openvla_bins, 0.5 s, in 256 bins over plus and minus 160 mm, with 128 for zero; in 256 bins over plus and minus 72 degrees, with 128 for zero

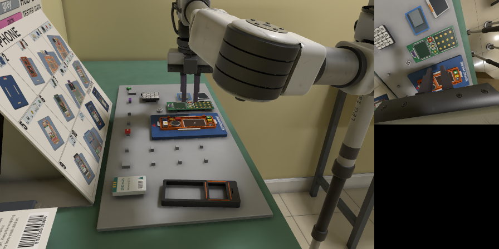R 7 -72 799, -2 88 47, 100 3 -1, 19. Camera 381, 3 -88 -47

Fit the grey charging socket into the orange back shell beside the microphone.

62 93 189 128 149 141 44
